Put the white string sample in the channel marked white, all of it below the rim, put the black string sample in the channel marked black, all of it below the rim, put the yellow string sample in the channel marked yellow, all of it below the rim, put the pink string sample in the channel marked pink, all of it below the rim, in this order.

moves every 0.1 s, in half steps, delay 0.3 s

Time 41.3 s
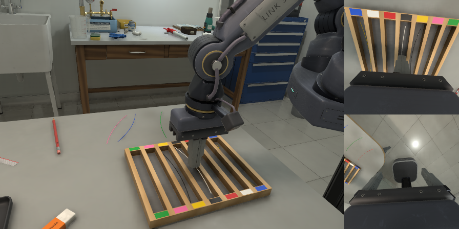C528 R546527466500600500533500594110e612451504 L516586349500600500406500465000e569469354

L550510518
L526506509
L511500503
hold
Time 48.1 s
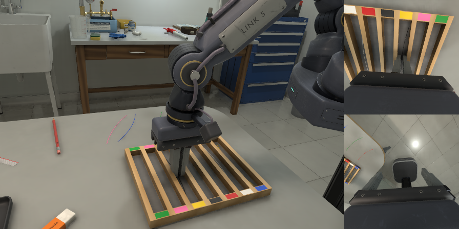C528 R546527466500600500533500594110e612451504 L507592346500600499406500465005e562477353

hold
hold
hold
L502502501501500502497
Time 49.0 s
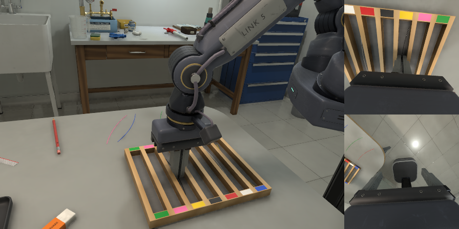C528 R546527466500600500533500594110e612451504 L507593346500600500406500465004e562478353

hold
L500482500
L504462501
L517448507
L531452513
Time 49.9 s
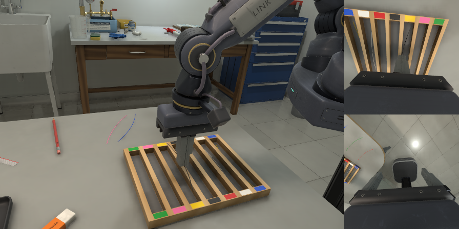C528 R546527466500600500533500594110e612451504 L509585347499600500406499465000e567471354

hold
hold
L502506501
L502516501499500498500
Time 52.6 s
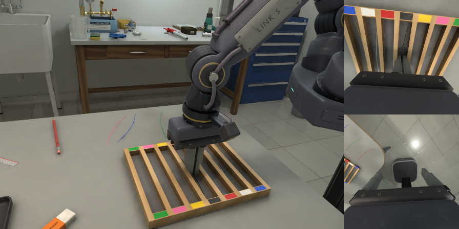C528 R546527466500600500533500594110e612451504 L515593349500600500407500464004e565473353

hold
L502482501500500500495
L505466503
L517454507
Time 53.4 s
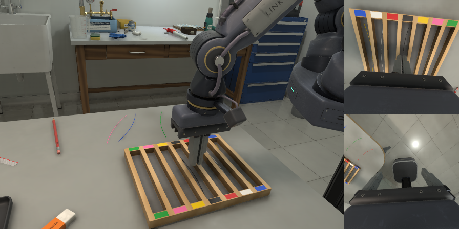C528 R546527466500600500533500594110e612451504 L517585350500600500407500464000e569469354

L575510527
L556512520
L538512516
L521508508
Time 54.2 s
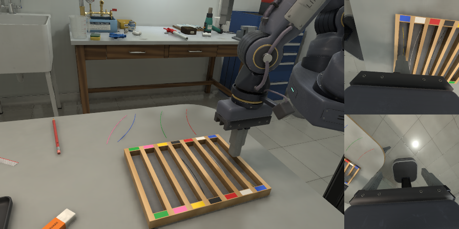C528 R546527466500600500533500594110e612451504 L540586358500600500407500464000e578459357

L504524499
L501528498
L498524499
L498516499
L502508501
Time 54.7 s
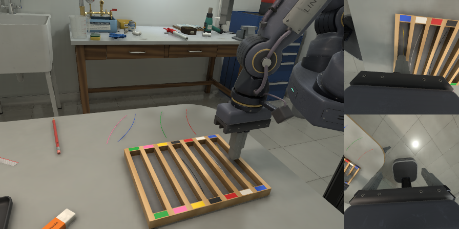C528 R546527466500600500533500594110e612451504 L540588358500600500407500464000e577460357

L505502503
L507500502
L509500503
L512500505
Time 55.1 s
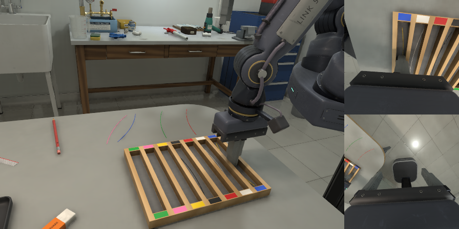C528 R546527466500600500533500594110e612451504 L539593358500600500407500464000e573463356

L509498503
L505494503
L500494500
L498496499
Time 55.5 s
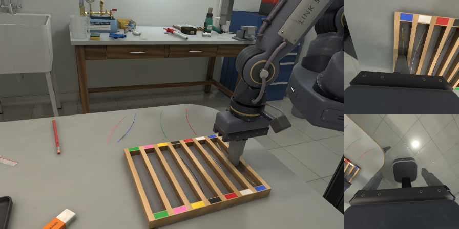C528 R546527466500600500533500594110e612451504 L540593358500600500407500464000e574463357

hold
hold
L501498502
hold
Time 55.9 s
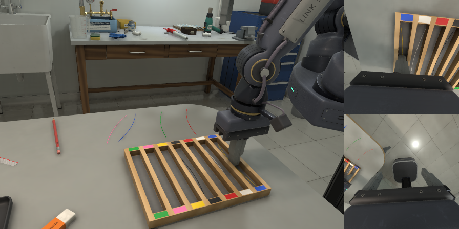C528 R546527466500600500533500594110e612451504 L540592358500600500407500464000e574462357

hold
hold
L502498501498500501510
L502498501498500501507
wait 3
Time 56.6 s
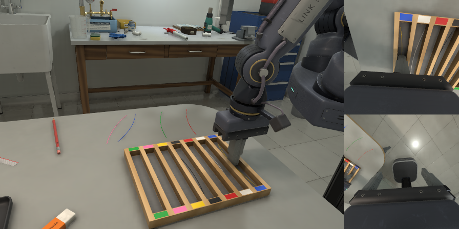C528 R546527466500600500533500594110e612451504 L540592358500600500407500464000e574462357

hold
hold
hold
L502500499
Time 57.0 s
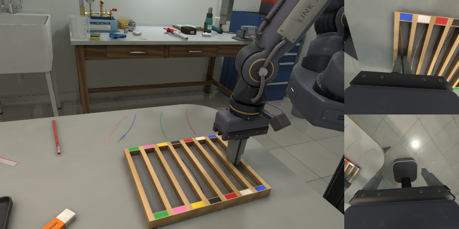C528 R546527466500600500533500594110e612451504 L540592358500600499407500464004e574462357

L502506499
L502508501
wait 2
L502504501500502500497
hold
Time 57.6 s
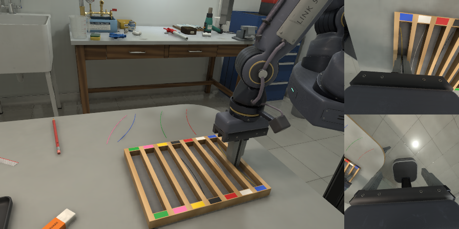C528 R546527466500600500533500594110e612451504 L540593358500600499407500464004e573463357

L502504501500500500500
hold
hold
hold
hold
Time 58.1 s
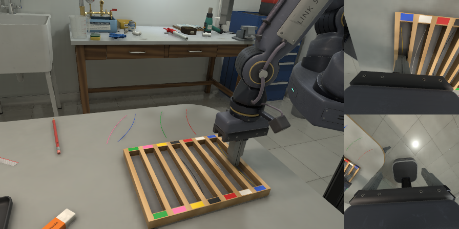C528 R546527466500600500533500594110e612451504 L540593358500600500406500465000e573463357

L500484500
L500464500
L496444499
L484440496
L455458484
L429482474
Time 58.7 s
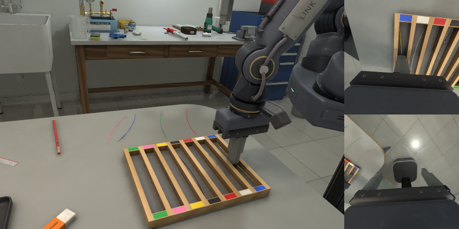C528 R546527466500600500533500594110e612451504 L540590358500600500406500465000e576461357

L413494468
L411498469
L420504472
L430510475
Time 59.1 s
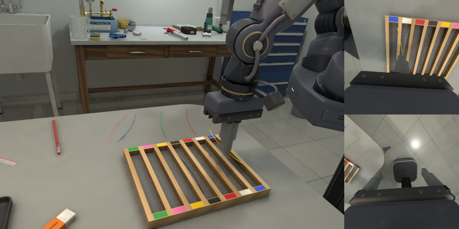C528 R546527466500600500533500594110e612451504 L530581354500600500407500465000e578459357

L445514479
L462514486
L481508493
hold
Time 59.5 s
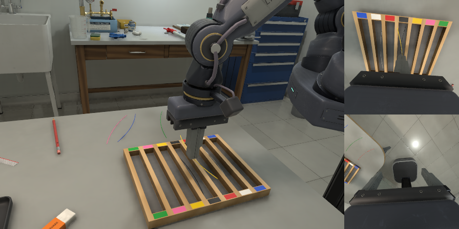C528 R546527466500600500533500594110e612451504 L512582348501600500406500465000e569469355

hold
hold
L500508500500512500500
L498518501500524500500
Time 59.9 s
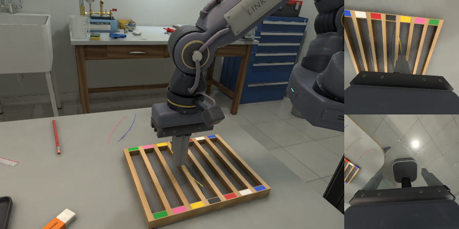C528 R546527466500600500533500594110e612451504 L507584346500600500407500464000e565473354

L500522500500518500500
L502520501
L502516501501494502500
L502516501500484500500
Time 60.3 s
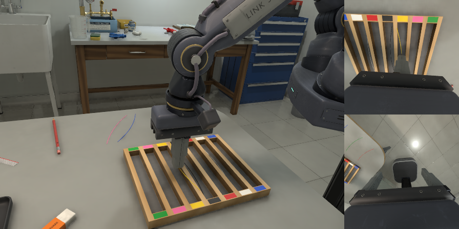C528 R546527466500600500533500594110e612451504 L507586345500600500404500473000e564475353

L502514499500482500500
L501510502500488500500
L502504501500494500500
hold
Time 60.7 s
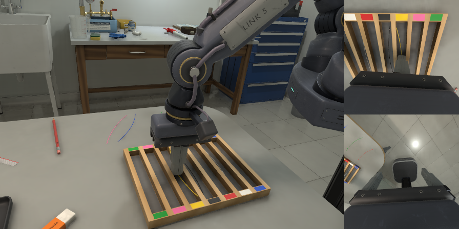C528 R546527466500600500533500594110e612451504 L507591345500600500405500470000e563477353

hold
L502498499498500501510
L502498499498500501507
L502498501
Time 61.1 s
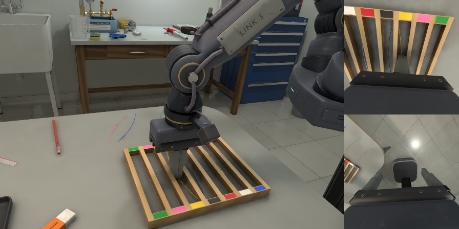C528 R546527466500600500533500594110e612451504 L507592346500600500406500465000e562478353

hold
hold
hold
hold
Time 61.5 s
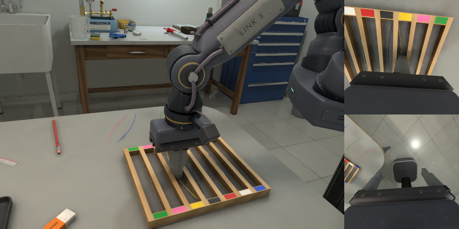C528 R546527466500600500533500594110e612451504 L507593345500600499406500465003e562478353

L502496501
L502494501501500502500
L502494501
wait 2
L502478501500500500495
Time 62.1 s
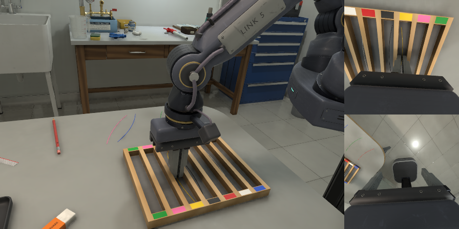C528 R546527466500600500533500594110e612451504 L507592345500600499406500465004e562478353

L501458504
L493442512500504500500
L482440524500508500500
L460456548500516500500
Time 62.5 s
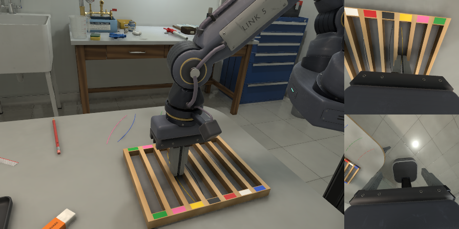C528 R546527466500600500533500594110e612451504 L507589345500600500406500465004e563477353

L441476568500524500500
L432492579500528500500
L429496582500530500500
L428498587500530500500
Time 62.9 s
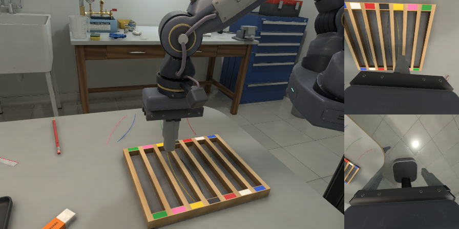C528 R546527466500600500533500594110e612451504 L500579353500600500404500473000e564473357

L430498584500528500500
L431500582500528500500
L434504579501526502500
L439516573501522502500
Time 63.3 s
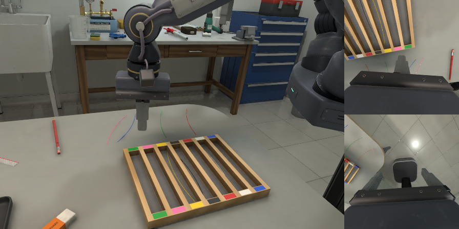C528 R546527466500600500533500594110e612451504 L484579371500600500400500495000e554480365

L448528562499516502500
L462534547500510500500
L478530530
L491516513501500502500
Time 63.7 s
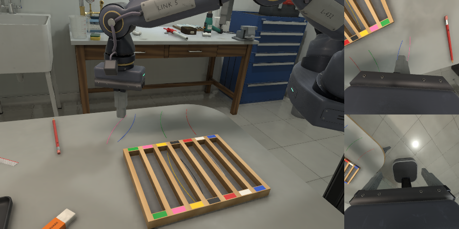C528 R546527466500600500533500594110e612451504 L471580385500600500401500511000e544494376

L499502504
hold
L502498501
R502500501
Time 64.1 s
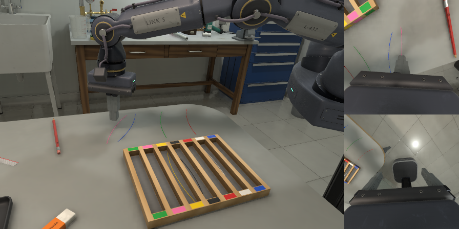C528 R546527466500600500533500594110e612451504 L465587392500600500401500516000e540506383

L502498501500500500510
L504498501500500500509
hold
hold
L502500501
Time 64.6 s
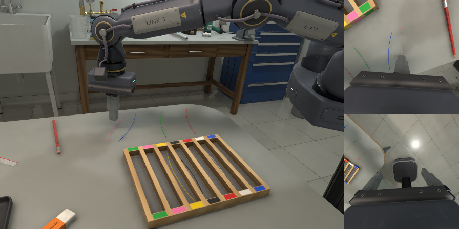C528 R546527466500600500533500594110e612451504 L465587392500600500401500516000e540506384

L502514501498498501500
L502528501498496501500
L502528501
L504522501501498502500
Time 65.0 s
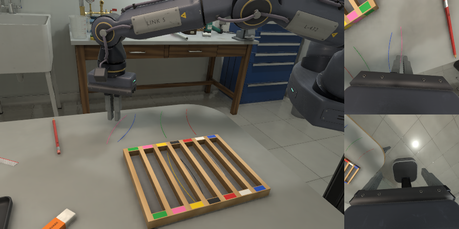C528 R546527466500600500533500594110e612451504 L465587392500600500401500516008e540506383

L504516501
L502508501500500500500
L502504501
hold
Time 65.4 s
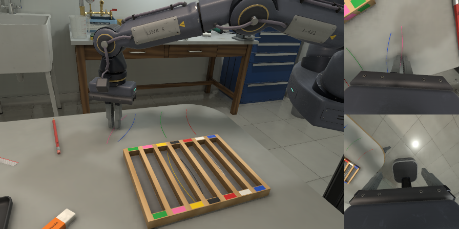C528 R546528466500600500533500594110e612451504 L465594392500600500401500513008e539509384

hold
L502504501500500500497
hold
hold
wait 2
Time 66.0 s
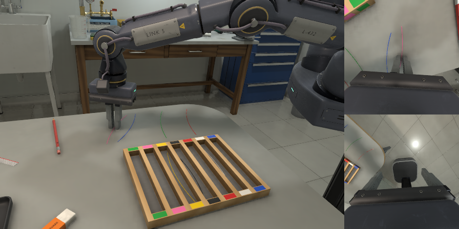C528 R546527466500600500533500594110e612451504 L465594392500600500401500513008e539510384

L502504501500500500497
hold
hold
hold
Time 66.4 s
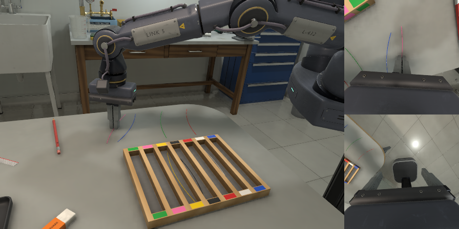C528 R546527466500600500533500594110e612451504 L465594392500600500401500513000e539510384

L504486501
L504466499
L503444497
L510436493500498500500
L523442472500490500500
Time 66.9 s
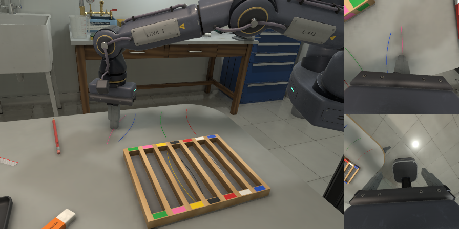C528 R546528466500600500533500594110e612451504 L465594392500600500401500513000e539510384

L537460451500484500500
L547480433500478500500
L551492426500476500500
L554496423500476500500e532460442
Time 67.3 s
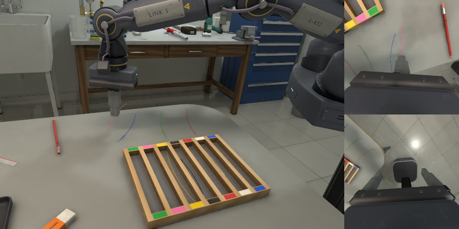C528 R546527466500600500533500594110e612451504 L467582389500600500401500510000e542499381

L554496425500476500500
L554498423500476500500
L554498423500476500500
L554498423500476500500
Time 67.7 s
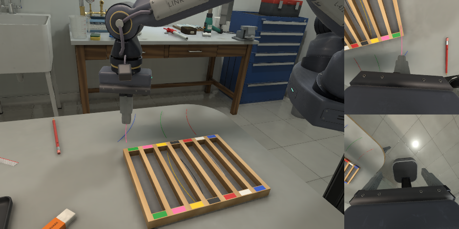C528 R546527466500600500533500594110e612451504 L477579374500600500400500493000e549488369

L552500425500476500500
L547506433500482500500
L541514442499486498500
L531520457
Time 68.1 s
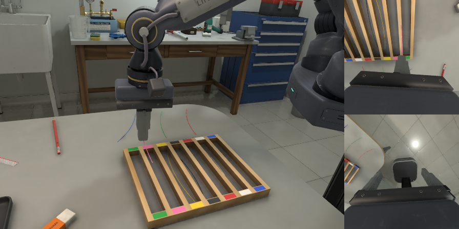C528 R546527466500600500533500594110e612451504 L487579359500600500403500477000e557480359

L521520473500496500500
L513512488
hold
hold
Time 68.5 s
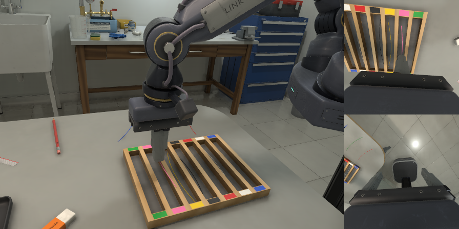C528 R546527466500600500533500594110e612451504 L497582344500600500406500465000e561479353

hold
L502508501
L502518501
L502522499
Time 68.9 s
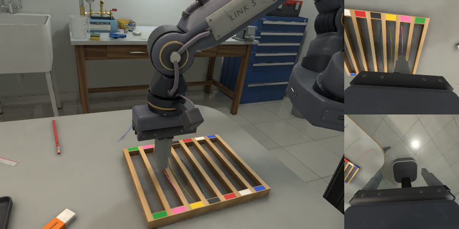C528 R546527466500600500533500594110e612451504 L499584342500600500407500464000e562479352

L500520500
L501516502498498501500
L501514502498496501500
L502512501500500500500
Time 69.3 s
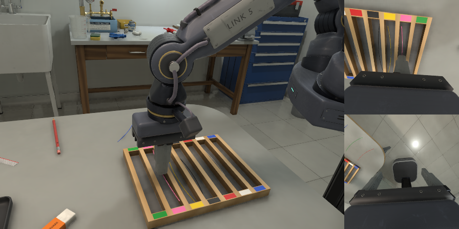C528 R546527466500600500533500594110e612451504 L499588342500600500407500464000e560481352

L502510501500504500500
L502504501
L502500501
hold
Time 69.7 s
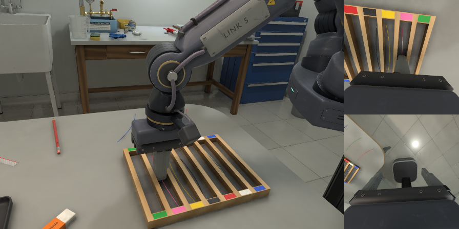C528 R546527466500600500533500594110e612451504 L498592342500600500407500463000e559484352

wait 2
L502496501501500502510
L502496501501500502507
L502498501500500500500
hold
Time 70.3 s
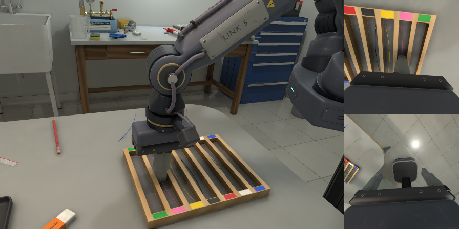C528 R546527466500600500533500594110e612451504 L498593342500600499407500464000e559484352

hold
hold
hold
hold
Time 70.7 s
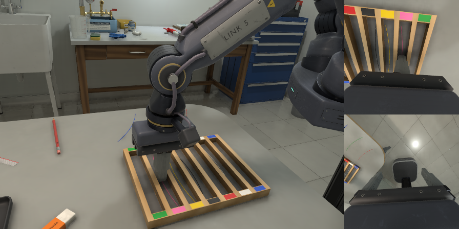C528 R546527466500600500533500594110e612451504 L498593342500600500407500464000e559484352

hold
L502494499
L502492499
hold
hold
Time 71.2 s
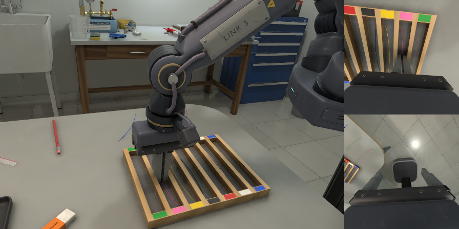C528 R546527466500600500533500594110e612451504 L498593342500600500407500464004e559484352

hold
L501488502500500500495
L501478502
L502474501
L503478503
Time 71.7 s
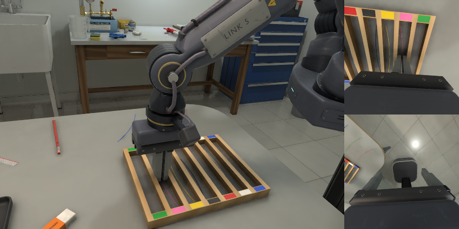C528 R546527466500600500533500594110e612451504 L498592342500600500407500464004e559484352

L502486501
L502494501
hold
hold
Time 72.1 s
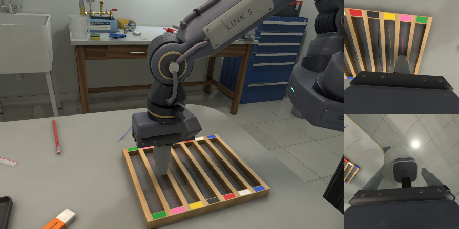C528 R546527466500600500533500594110e612451504 L498588342500600500407500464000e560481352

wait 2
L505482503501500502540
L509462503501500502540
L516438505500500500540
L519422509500500500540
